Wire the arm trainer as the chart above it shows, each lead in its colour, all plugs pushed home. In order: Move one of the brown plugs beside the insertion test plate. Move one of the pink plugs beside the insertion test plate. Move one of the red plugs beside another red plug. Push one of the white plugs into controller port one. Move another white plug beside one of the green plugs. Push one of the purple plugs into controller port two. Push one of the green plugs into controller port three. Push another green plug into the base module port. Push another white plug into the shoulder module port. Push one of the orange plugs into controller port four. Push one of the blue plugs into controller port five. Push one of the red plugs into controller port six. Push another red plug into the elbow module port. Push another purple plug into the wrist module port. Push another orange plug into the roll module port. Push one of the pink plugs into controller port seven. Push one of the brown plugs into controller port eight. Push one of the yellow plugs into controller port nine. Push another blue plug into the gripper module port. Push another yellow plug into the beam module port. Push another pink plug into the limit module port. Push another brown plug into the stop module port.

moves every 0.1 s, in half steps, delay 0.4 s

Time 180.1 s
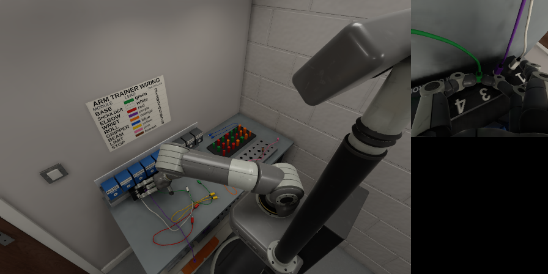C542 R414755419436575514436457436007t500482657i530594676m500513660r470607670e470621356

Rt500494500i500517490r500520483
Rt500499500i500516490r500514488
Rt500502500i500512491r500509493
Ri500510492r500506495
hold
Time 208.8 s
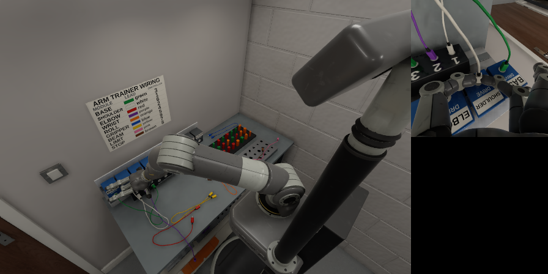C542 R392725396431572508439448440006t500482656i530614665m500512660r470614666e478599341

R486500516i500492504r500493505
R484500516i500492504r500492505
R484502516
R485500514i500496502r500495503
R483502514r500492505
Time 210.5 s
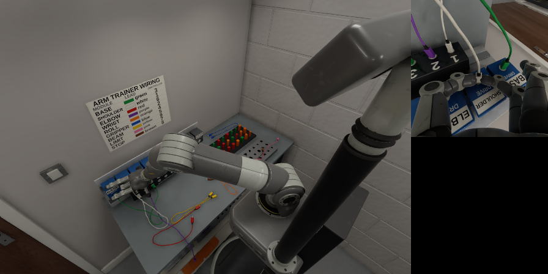C542 R391725397431572508439448440006t500482657i530595676m500512660r470612668e478599343

Rt500491502i500519490r500508494
Rt500494501i500519489r500518485
Rt500500501i500514490r500513488
Rt500502500i500510492
Ri500509492r500505495
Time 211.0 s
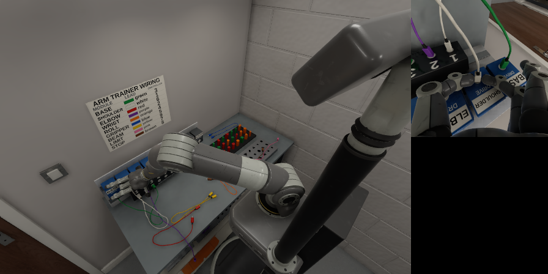C542 R390724397430571507440447440017t500477657i530597675m500517660r470610669e478599343

Ri500507494
R506498497t500501500r500505496
R517492490
R529482485
R537472486r500501499
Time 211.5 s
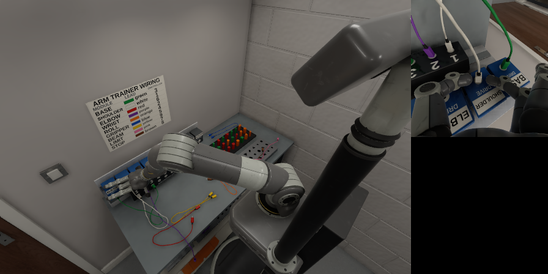C542 R390725398431572508439448440027t500473658i530620661m500523660r470621660e478599343

R547466493e524460483
R561464505502502498500
R571478524502504496500
R577504544503508494500
R581524557505510493500e495506513
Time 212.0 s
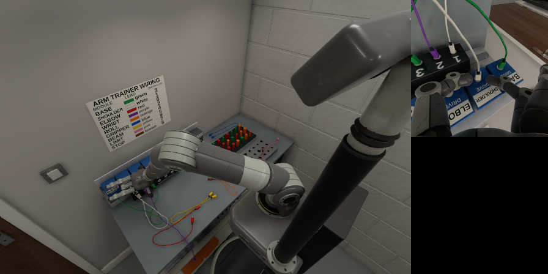C542 R396721395431572508439448440026t500474658i530624657m500523660r470625657e481594341

R581532557505508493500e489514513
R581530559505510491500e488516515
R581528559505512491500e488516517
R581528559505512491500e488518517
R579530558505512489500e486522520
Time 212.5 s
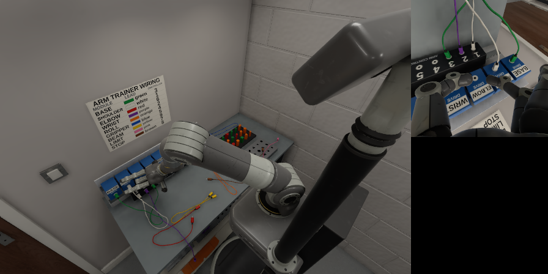C542 R416719403434574514434452442026t500474658i530624657m500524660r470625657e485587341

R579528558507512489500e486522522
R581528559507512489500e485526524
R581528559505512489500e485528526
R579530558505512489500
R581530559505514489500
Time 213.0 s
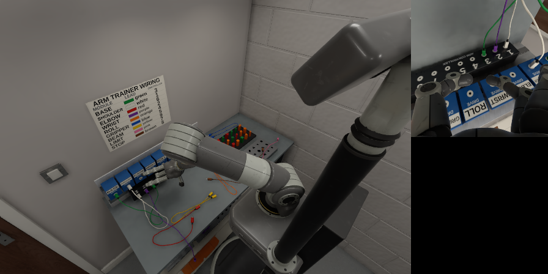C542 R438727419442578523425460447026t500474658i530624657m500524660r470625657e481592346

R581528557505514487500e485536530
R581528557505512487500
R579528558505512489500
R581528557505512489500
R581528557503512490500e493540545
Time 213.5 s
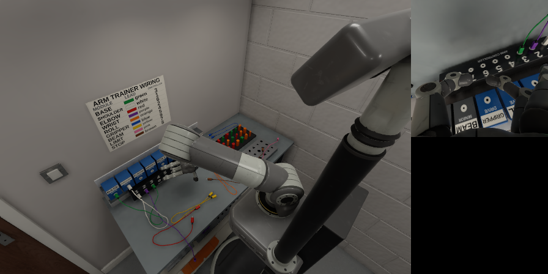C542 R461735436453582534416471455026t500474658i530624657m500524660r470625657e477600355

R581528557503512490500e495544547
R579528560503510490500e498544551
R579528558503510492500
R576526554503510492500
R561522544501506494500
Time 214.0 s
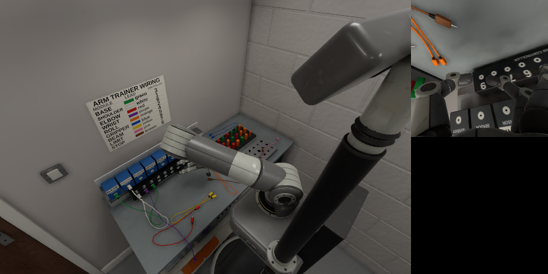C542 R483743452466585541409481464026t500474658i530624657m500524660r470625657e475610367

R544514531502504496500
R526508519e502518516
R511504507500502498500
hold
hold
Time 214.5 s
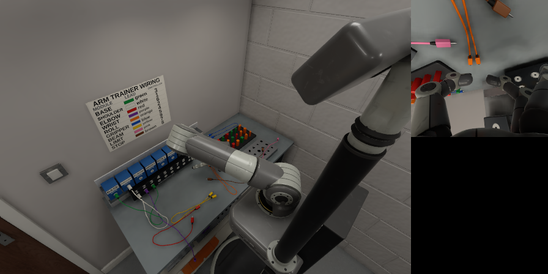C542 R504750467476586545405489471026t500474658i530624657m500524660r470625657e476621382

hold
R497506510500506500500
R494514521500512500500
R490524535502518500500
R487534546502524500500
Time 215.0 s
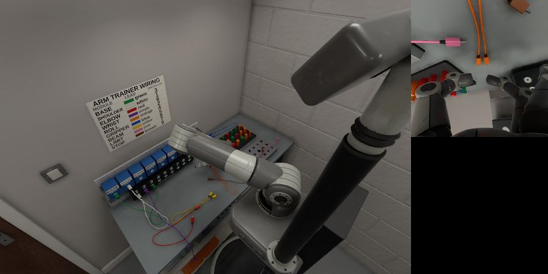C542 R508752470478586546404490473026t500474658i530624657m500524660r470625657e477623384

R487540544500524498500
R484540540500522500500
R478544541500522498500r500496504e499532508
R475546531
R465540508
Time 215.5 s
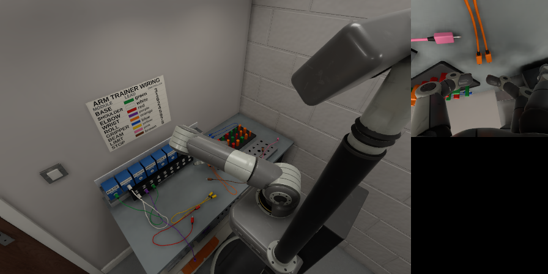C542 R506757476484586548402491485026t500474658i530624657m500524660r470626656e477627387

R483528476r500492507
R508504463r500497503
R508502461r500499501
R505504469r500501499
R503502472r500502498
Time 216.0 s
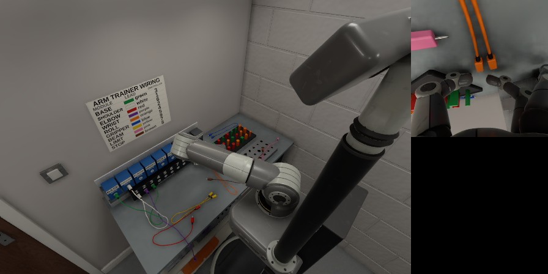C542 R504767482485585551401489490026t500474658i530624657m500524660r470627655e476637388

R502502480t500499501m500500501r500504496
Rr500505495
hold
hold
hold
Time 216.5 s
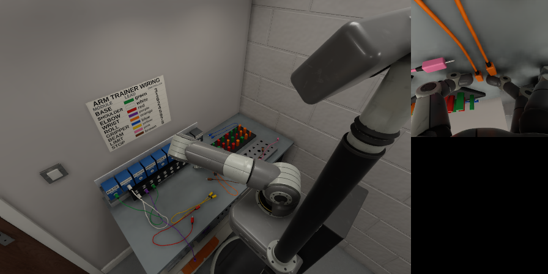C542 R506767473490586550401491496025t500475657i530624657m500523660r470621660e474635383

R500508502500494500500t500504501m500495500r500503497
R500514502500490500500
R498514502m500495500
Rt500502502m500495500
Rt500501502m500495500
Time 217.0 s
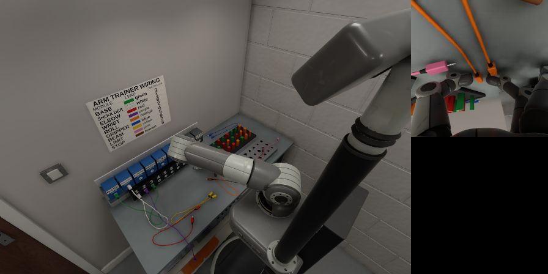C542 R506767472490586550401491496025t500475657i530624657m500523660r470621660e474635383

Rt500501502m500495500
Rt500499501m500495498
Rt500506498i500494505m500485491r500501499
Rt500512494i500493506m500477484r500497502
Rt500515493i500493506m500476483r500494505
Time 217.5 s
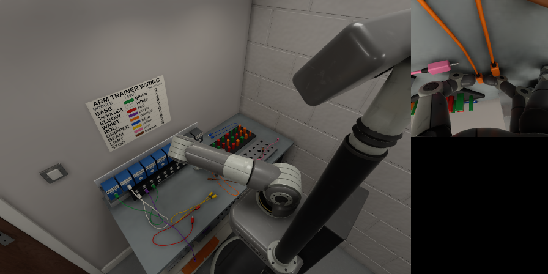C542 R507768472489586549401492492013t500480656i530625657m500516660r470620661e474636383

Rt500516493i500492506m500475484r500494504
Rr500496503
Ri500492506r500497502
Rr500494504
Rr500497502
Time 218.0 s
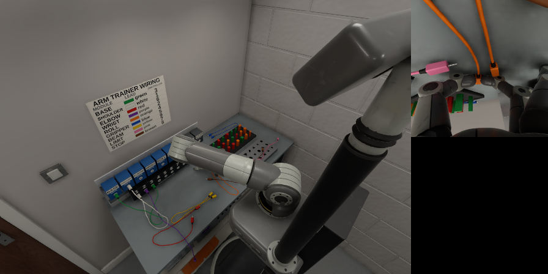C542 R506768473488586549401491492007t500481654i530623658m500512658r470614666e474636384

R498508500i500492506r500497502
R498500500
R498486502
R502470502t500515492i500492506m500474482e496482486
R502456502t500514493i500492505m500476484r500499500
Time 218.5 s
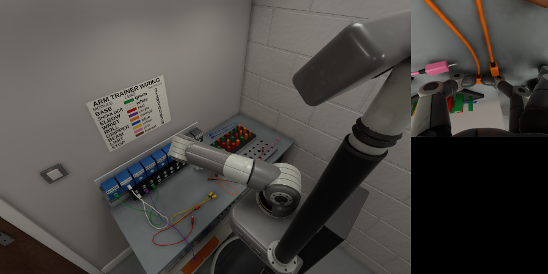C542 R506768472487586549401490492007t500482655i530621659m500512659r470607671e474636384

R500456500t500511495i500492505m500480488r500498501
R498460502t500508497i500492505m500485492r500495503
R500476500t500506498i500492505m500488493r500494503
Ri500492504r500497502
R500500500i500493504r500499500
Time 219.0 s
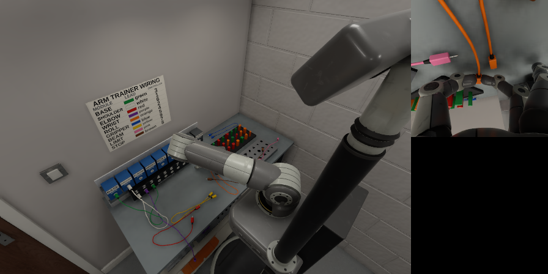C542 R506762472488586549401491491006t500482655i530612666m500512660r470606672e474632382

Ri500494503
R502498502
R504484502i500495503r500498501
R506466501
R512440501498494502500e514444502
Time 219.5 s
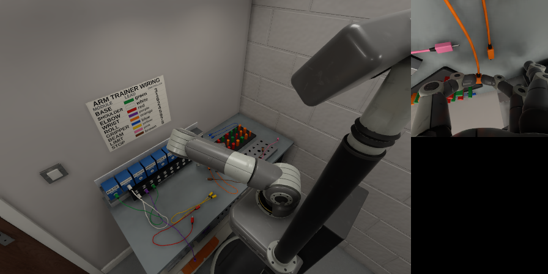C542 R506756472488586549401491491007t500482656i530600673m500512660r470601674e475626382

R518416502496490502500e527422507
R522402502494488503500t500509496m500485491r500499500e537406508
R524398501494486503500t500510494i500501500m500483489e545402507
R522396502494484503500t500512493m500480487r500499500e549404503
R522396500492484501500t500513493m500477485r500498501e552408494
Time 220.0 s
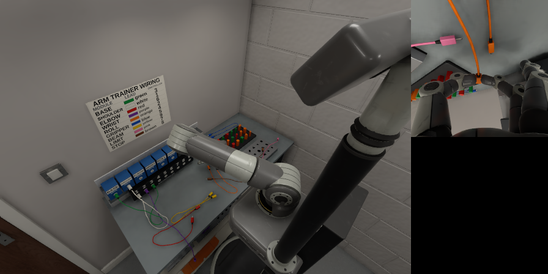C542 R507749473486586549401490489007t500482656i530594676m500512660r470598675e477619382

R522396498492486501500t500515492m500475483e553412486
R522396498494486501500t500516491m500474482e552420478
R520396498496484500500t500517491m500472481r500499500e549428472
R520396496496484498500e547434467
R517396492496486498500e544440461
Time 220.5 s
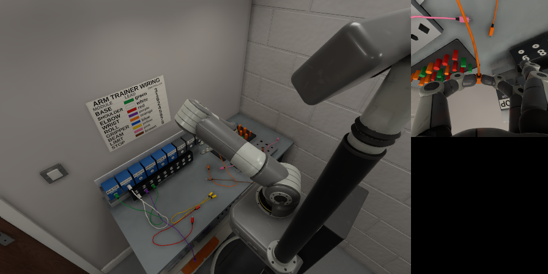C542 R513721473478588542404488477006t500482656i530595677m500512660r470597676e488594382

R513396491496486498500e541446455
R498400480498486496500e534454442
R478414468498486496500e525462431
R449456455500486496500e507480433
R426498448500488496500e489498439
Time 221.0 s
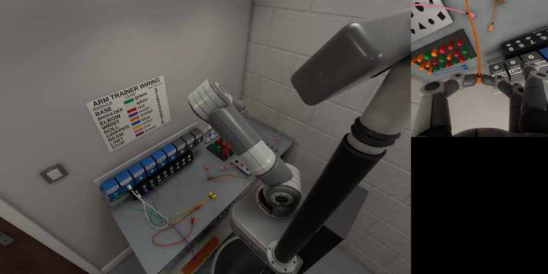C542 R518692471473589536408487464006t500483656i530595677m500513660r470595676e502574373

R418530449500488498500e479510452
R418546453500488498500t500514492i500499500m500476484r500498501
R423554454500488500500t500511494i500497501m500480488r500496502
R421554454500488500500i500498500m500479487r500498501
R423554454500490502500t500513493m500476485
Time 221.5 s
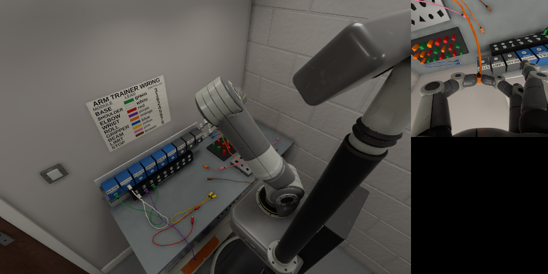C542 R509676461471591531413489452006t500483656i530595677m500513660r470595676e506566356

R423554454500490502500t500515491i500501499m500474482r500502499e474524479
R425554456500492504500t500517490m500472480e472526479
R423554454501492506500i500502500e474526483
R425554454499492508500i500501500e475526489
R425554456497494508500e473530491
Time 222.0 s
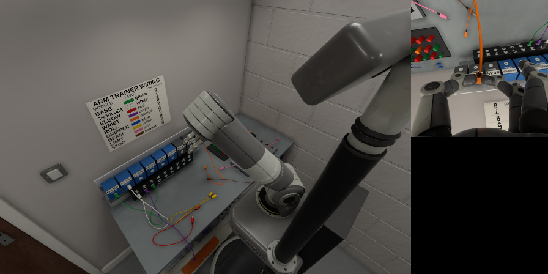C542 R487691448469591528418490443006t500483656i530592677m500513660r470592677e499571348

R425554456495494509500e473532495
R423554456495494511500e472534497
R427556460495496513500e468538502
R432560463494498515500e467544508
R436566469494498515500e465550514
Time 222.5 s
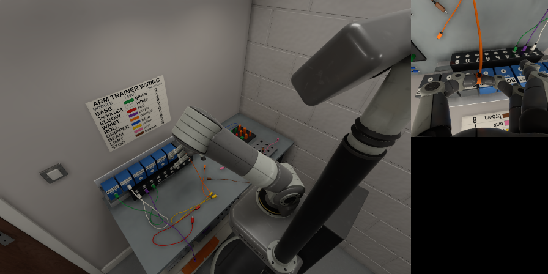C542 R466706436463589525423486438006t500483656i530594677m500513660r470594677e491579344

R439568475494498515500e464556518
R443570480492498515500e464562524
R450574483492500515500e467564528
R456574487492500515500e469566532
R461570492492500515500e471568531
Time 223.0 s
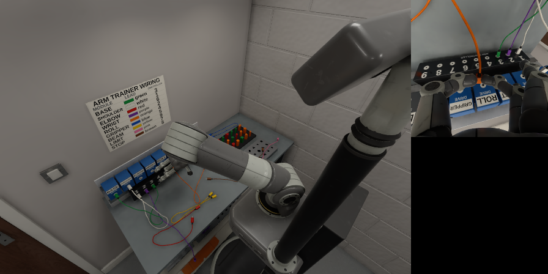C542 R446723425453586520427474437006t500483656i530594677m500513660r470594677e482591344

R471556495495500511500
R482540498499500506500
R492518501
R498504500t500515491m500473482
Rt500514492i500499500m500476485
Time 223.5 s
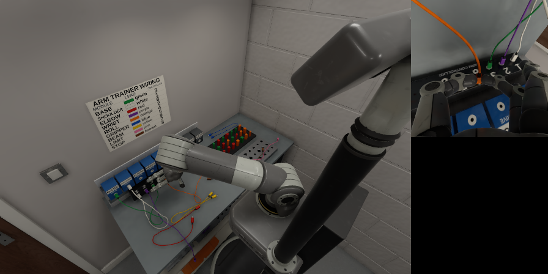C542 R432743420442581513431460440006t500483656i530594677m500513660r470594677e473609351

Rt500511494i500496501m500481489r500496501
Rt500509496i500508496m500483491r500508496
Rt500509495i500517491r500517491
Ri500517491r500517491
Ri500517489m500483490r500517489
